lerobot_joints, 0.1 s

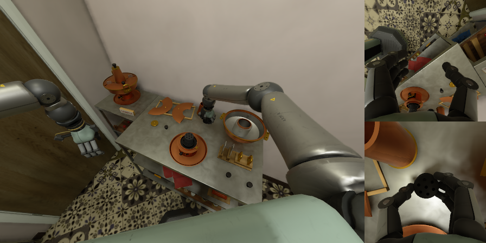R joints 86 21 -123 53 -54 2 -107, 715 -300 53, 23 -16 -96, -57 -82 0, 47, tips 0 -31 145, 23 26 146, 0 34 147, -23 26 146. L joints 112 56 -121 107 -75 8 -33, 503 340 210, 0 0 -100, 99 16 0, 74, tips 0 47 145, 23 -44 146, 0 -45 147, -23 -45 147. Torso joints 806. Base. Head -10 48. Camera 135 -13 730, 65 -11 -75, -17 -99 0
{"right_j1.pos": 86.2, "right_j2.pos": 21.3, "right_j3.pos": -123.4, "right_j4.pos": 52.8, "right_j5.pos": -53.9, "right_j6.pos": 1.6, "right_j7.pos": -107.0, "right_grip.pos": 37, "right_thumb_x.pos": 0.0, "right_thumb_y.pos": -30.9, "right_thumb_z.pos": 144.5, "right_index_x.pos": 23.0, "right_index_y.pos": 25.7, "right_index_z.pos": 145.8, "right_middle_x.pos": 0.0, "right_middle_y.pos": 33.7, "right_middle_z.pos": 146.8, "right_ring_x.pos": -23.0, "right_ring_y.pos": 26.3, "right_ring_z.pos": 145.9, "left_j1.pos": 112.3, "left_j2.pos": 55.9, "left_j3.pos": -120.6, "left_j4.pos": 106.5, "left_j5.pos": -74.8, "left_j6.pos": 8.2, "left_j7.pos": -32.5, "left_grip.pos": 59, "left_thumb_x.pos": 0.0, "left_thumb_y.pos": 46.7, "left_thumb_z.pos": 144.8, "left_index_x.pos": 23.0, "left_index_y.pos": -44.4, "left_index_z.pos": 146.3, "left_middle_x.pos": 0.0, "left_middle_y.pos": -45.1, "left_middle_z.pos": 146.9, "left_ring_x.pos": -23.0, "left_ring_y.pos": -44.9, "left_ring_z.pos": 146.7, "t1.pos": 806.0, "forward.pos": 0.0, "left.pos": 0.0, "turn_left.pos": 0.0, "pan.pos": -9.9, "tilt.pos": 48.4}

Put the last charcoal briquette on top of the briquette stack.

{"right_j1.pos": 90.9, "right_j2.pos": 25.1, "right_j3.pos": -120.7, "right_j4.pos": 66.9, "right_j5.pos": -58.7, "right_j6.pos": -3.7, "right_j7.pos": -100.3, "right_grip.pos": 25, "right_thumb_x.pos": 0.0, "right_thumb_y.pos": -18.7, "right_thumb_z.pos": 141.8, "right_index_x.pos": 23.0, "right_index_y.pos": 22.8, "right_index_z.pos": 145.3, "right_middle_x.pos": 0.0, "right_middle_y.pos": 20.1, "right_middle_z.pos": 143.9, "right_ring_x.pos": -23.0, "right_ring_y.pos": 22.5, "right_ring_z.pos": 145.2, "left_j1.pos": 112.3, "left_j2.pos": 56.0, "left_j3.pos": -120.6, "left_j4.pos": 106.6, "left_j5.pos": -74.8, "left_j6.pos": 8.2, "left_j7.pos": -32.6, "left_grip.pos": 59, "left_thumb_x.pos": 0.0, "left_thumb_y.pos": 46.9, "left_thumb_z.pos": 144.7, "left_index_x.pos": 23.0, "left_index_y.pos": -44.3, "left_index_z.pos": 146.2, "left_middle_x.pos": 0.0, "left_middle_y.pos": -44.7, "left_middle_z.pos": 146.9, "left_ring_x.pos": -23.0, "left_ring_y.pos": -45.2, "left_ring_z.pos": 146.6, "t1.pos": 805.9, "forward.pos": -0.1, "left.pos": 0.0, "turn_left.pos": 0.0, "pan.pos": -9.9, "tilt.pos": 48.4}
